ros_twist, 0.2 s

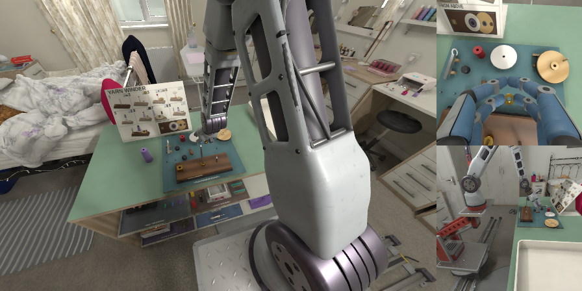R 805 90 897, 55 7 -83, 12 -99 0, 0, tips 18 -9 143, 18 5 142, -18 14 146, -18 -15 146. Base. Head -16 47. Camera 269 168 1420, 65 -18 -74, -27 -96 0

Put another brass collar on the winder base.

twist: {linear: {x: -0.032, y: -0.034, z: -0.008}, angular: {x: -0.01, y: 0.00, z: 0.81}}
gripper: {position: 0.000}
thumb: {thumb_x: 0.000, thumb_y: 0.012, thumb_z: -0.011}
index: {index_x: 0.000, index_y: -0.016, index_z: -0.008}
middle: {middle_x: 0.000, middle_y: -0.017, middle_z: -0.021}
ring: {ring_x: 0.000, ring_y: 0.021, ring_z: -0.016}
cmd_vel: {linear: {x: 0.000, y: 0.000}, angular: {z: 0.00}}
head: {pan: 0.00, tilt: 0.00}
